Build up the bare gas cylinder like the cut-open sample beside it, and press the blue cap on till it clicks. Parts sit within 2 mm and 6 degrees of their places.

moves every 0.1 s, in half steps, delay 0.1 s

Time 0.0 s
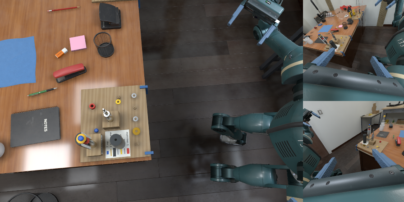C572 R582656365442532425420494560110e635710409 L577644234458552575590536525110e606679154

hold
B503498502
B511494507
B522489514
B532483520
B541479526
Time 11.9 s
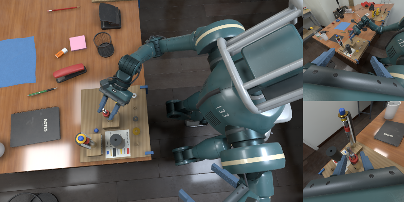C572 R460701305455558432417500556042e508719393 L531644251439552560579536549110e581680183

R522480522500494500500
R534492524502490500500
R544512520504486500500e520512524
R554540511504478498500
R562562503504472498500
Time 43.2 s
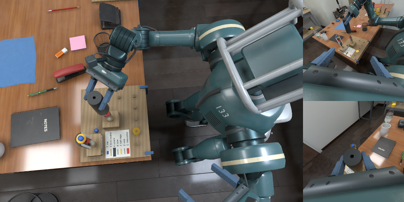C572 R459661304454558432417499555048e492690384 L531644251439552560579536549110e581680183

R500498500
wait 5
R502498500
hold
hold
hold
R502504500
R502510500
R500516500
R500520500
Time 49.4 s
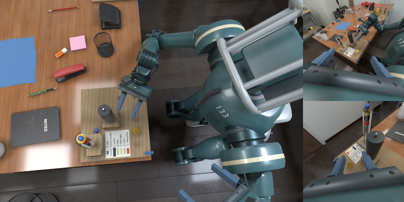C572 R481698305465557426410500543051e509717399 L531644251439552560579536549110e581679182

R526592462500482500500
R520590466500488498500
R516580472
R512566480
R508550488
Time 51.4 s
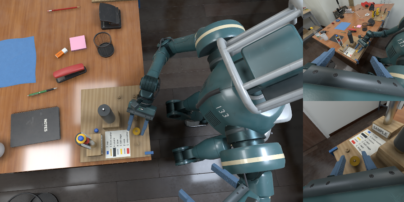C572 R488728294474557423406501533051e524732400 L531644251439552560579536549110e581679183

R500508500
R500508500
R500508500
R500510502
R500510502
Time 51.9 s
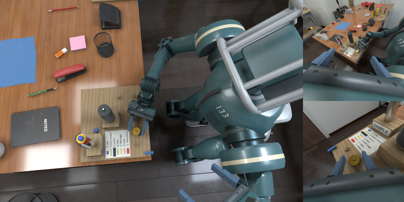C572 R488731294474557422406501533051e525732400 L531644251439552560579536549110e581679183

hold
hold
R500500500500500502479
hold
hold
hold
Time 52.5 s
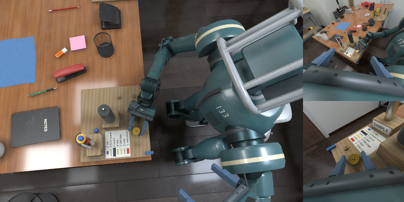C572 R488732294473557423406500533042e526733401 L531644251439552560579536549110e581679183

hold
hold
R500500500500500498495
hold
hold
R500484498
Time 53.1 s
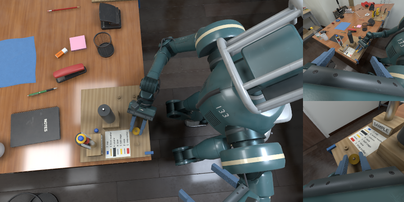C572 R488732294474557422405501533033e526732401 L531644251439552560579536549110e581679183

R500464498
R498444500500504502500e476492480
R496430500500506502500
R492416502500508500500
R488404502500512500500
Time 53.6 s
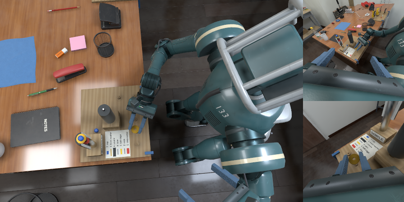C572 R487719294471557423407500536033e521731397 L531644251439552560579536549110e581679182

R482402504500514500500
R474404506500514500500
R464406510500514500500
R454414516500512500500
R440426523500512500500
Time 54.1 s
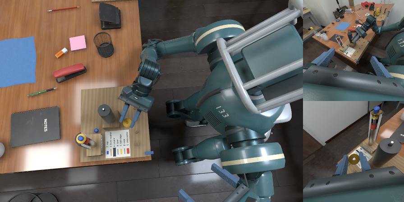C572 R480693296462558428412500547033e505718388 L531644251439552560579536549110e581679182

R432440529500512500500
R434464531500510502500
R440482531498508502500e498490510
R454496526498506500500
R468504518500504500500
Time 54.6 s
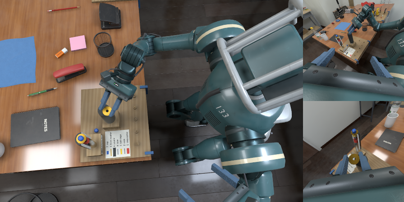C572 R463682304455557431416500555033e499708388 L531644251439552560579536549110e581679182

R484504510
R494502502
hold
hold
hold
hold
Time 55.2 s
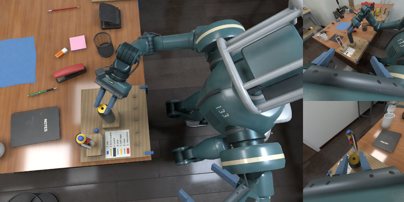C572 R460682306454557432417500556033e500708389 L531644251439552560579536549110e581679183

hold
R502502500
R502506502
R500510502
R500510500
R500510500
R500510500
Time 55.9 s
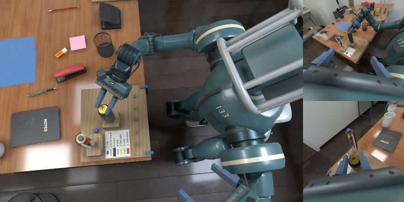C572 R460684306454557432417500556033e501709390 L531644251439552560579536549110e581679182

R500512500
R500512500
R500508500
hold
hold
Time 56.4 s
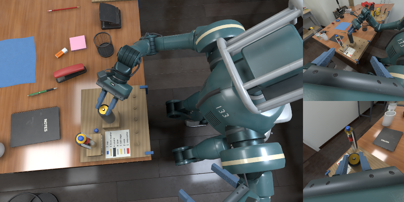C572 R460687306454557432417500556033e502711391 L531644251439552560579536549110e581679182

R498502500500500500518
hold
hold
R500502500
R502498502
R508486512500498500500
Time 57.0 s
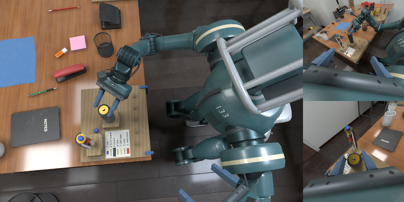C572 R460687306454557432417500556051e502711391 L531644251439552560579536549110e581679182

R510474520500494500500
R500472518500492500500
R484478510498490500484
R466490496498486500500
R452502484498482500500
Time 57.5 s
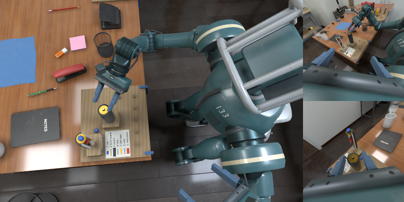C572 R460682309457557430415500552051e501708393 L531644251439552560579536549110e581679183

R442518473496474500500
R440532467494470502500
R442544465494468502500
R452552466496466502500e494502458
R462560470496466502500
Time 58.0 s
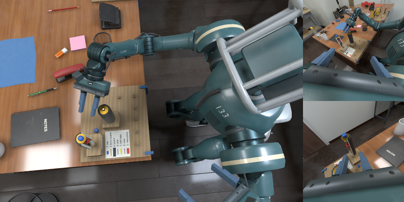C572 R445688302477554419404501528035e499707387 L531644251439552560579536549110e581679182

R474568474494466502500
R484574480494466502500
R496578486496466500500
R508580490496468500500
R518584496496468502500
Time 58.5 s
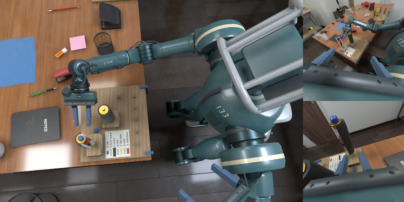C572 R439706296504550413400501496035e498707377 L531644251439552560579536549110e581680183

R522578500496472502500
R522566504498476502500
R518548504498484500500
R512534502500490500500
R504520502
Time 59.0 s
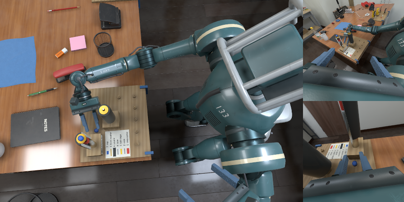C572 R444725296524547415404500472035e499709373 L531644251439552560579536549110e581679183

R500506500500498500500
hold
R500500500
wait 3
R502506500500500500489
R502512500
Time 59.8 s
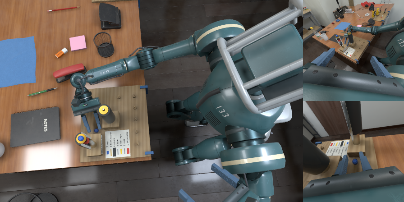C572 R444728296526547416405500470035e499709372 L531644251439552560579536549110e581680183

R502514500
R500514498
R500514498
R500514500
R500514500
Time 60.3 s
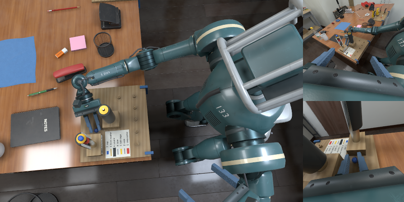C572 R445731296526547416405500470024e499710372 L531644251439552560579536549110e581680183

R500512500
hold
R500502500
R500500500500500500487
hold
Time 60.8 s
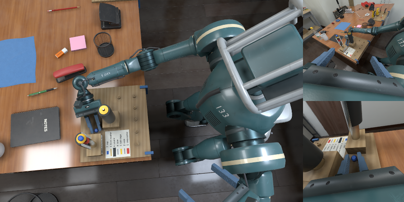C572 R445733296526547416405500470024e500711371 L531644251439552560579536549110e581680183

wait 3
R500500500500500500493
hold
hold
R500484500500502500500
R498464500500506500500e502506508
R494446502500512500500e502506514
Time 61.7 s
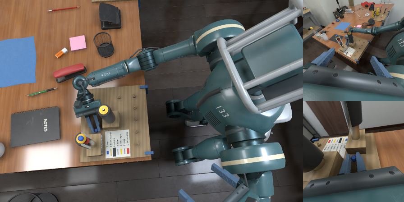C572 R445732295526547416404500471017e500711372 L531644251439552560579536549110e581680183

R490432504500516500500e502502520
R486416506500522500500e500498524
R484406508500528500500e498494526
R488402510500532500500e498492530
R492400514500534500500e498490530
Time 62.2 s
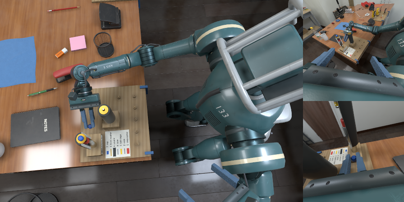C572 R442713297511547413401500488017e500711377 L531644251439552560579536549110e581679182

R506404518498534500500e500494532
R522410520498532500500e504498534
R542424522500530500500e508504536
R558438523500528500500
R564458521500522500500
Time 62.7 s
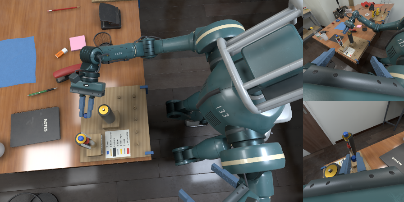C572 R446688302483547413402499519017e500710386 L531644251439552560579536549110e581680183

R560474517500516498500
R548488510500510498500
R534496506
R518500502500500500500
hold
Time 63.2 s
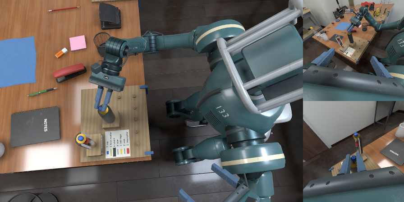C572 R460681306471547417405500532017e503712393 L531644251439552560579536549110e581679182

hold
R500500500
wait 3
R500502500
R500506500
R500510500
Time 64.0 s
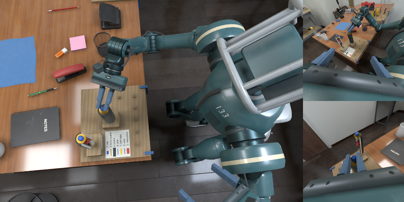C572 R461682306471547416405500532017e503712393 L531644251439552560579536549110e581679182

R500512500
R500510500
R500510500
R500510500
R500510500
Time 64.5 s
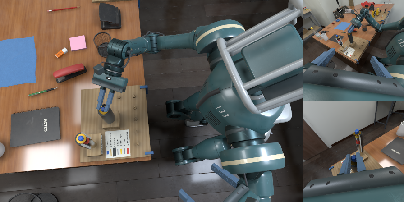C572 R461684306471547416405500532017e504714394 L531644251439552560579536549110e581679182

R500508498
R500510498
R500514498
R500518498
R498522498
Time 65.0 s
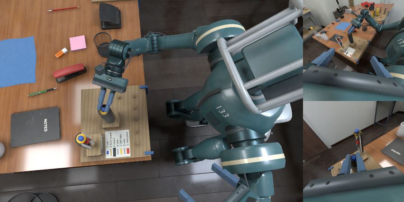C572 R461685306471545416405499532017e505715394 L531644251439552560579536549110e581679183

R498500500500500500500
R500500500502500498500
hold
hold
hold
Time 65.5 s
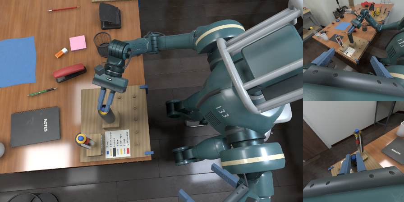C572 R461685306471546416405499532017e505715394 L531644251439552560579536549110e581679182

hold
R500500500502500498500
R500498500
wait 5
R500498500500500500518
hold
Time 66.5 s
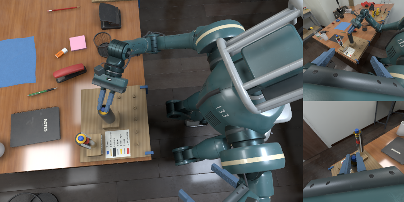C572 R461685306471547416405500532017e505714394 L531644251439552560579536549110e581679182

hold
hold
hold
hold
R504494508
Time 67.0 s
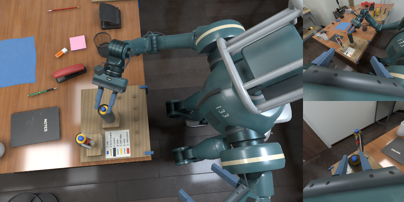C572 R461685306471547416405500532035e505714394 L531644251439552560579536549110e581679182

R510482524
R518472544
R525468562
R531468568
R533472572
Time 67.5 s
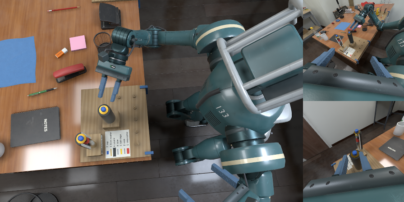C572 R465679317471547416405500532035e506712400 L531644251439552560579536549110e581679182

R529478562
R524482550
R514488532
R506494512
hold
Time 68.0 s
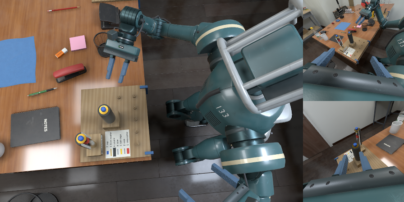C572 R471674330471547416405500532035e510710411 L531644251439552560579536549110e581679182

R500500500
hold
hold
hold
hold
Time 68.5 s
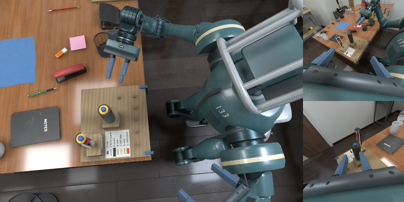C572 R471674330471547416405500532035e510710411 L531644251439552560579536549110e581679182

hold
hold
hold
hold
hold
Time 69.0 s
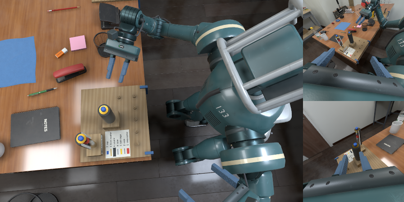C572 R471674330471547416405500532035e510710411 L531644251439552560579536549110e581679182

done
